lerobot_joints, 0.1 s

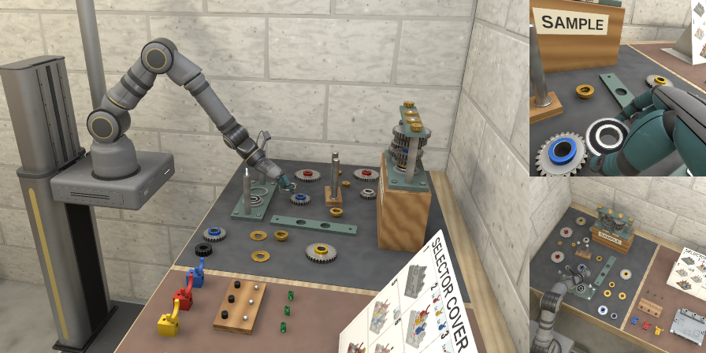R joints -7 34 3 111 58 -23 8, 593 52 892, 45 35 -82, 62 -78 1, 31, tips 12 9 105, 12 67 105, 5 37 53. Torso joints 556. Base. Camera 778 -1159 1478, -19 89 -41, 98 20 0
{"j1.pos": -7.0, "j2.pos": 34.1, "j3.pos": 2.7, "j4.pos": 111.3, "j5.pos": 57.6, "j6.pos": -22.6, "j7.pos": 8.3, "grip.pos": 38, "thumb_x.pos": 12.5, "thumb_y.pos": 9.2, "thumb_z.pos": 104.7, "index_x.pos": 12.3, "index_y.pos": 67.3, "index_z.pos": 105.2, "middle_x.pos": 5.0, "middle_y.pos": 37.5, "middle_z.pos": 52.9, "t1.pos": 555.6, "forward.pos": 0.0, "left.pos": 0.0, "turn_left.pos": 0.0}

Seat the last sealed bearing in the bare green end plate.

{"j1.pos": 3.3, "j2.pos": 29.5, "j3.pos": 12.4, "j4.pos": 122.3, "j5.pos": 30.4, "j6.pos": -23.9, "j7.pos": 23.4, "grip.pos": 19, "thumb_x.pos": 14.1, "thumb_y.pos": 34.7, "thumb_z.pos": 99.6, "index_x.pos": 15.3, "index_y.pos": 41.4, "index_z.pos": 99.3, "middle_x.pos": 5.0, "middle_y.pos": 37.5, "middle_z.pos": 52.8, "t1.pos": 555.6, "forward.pos": 0.0, "left.pos": 0.0, "turn_left.pos": 0.0}
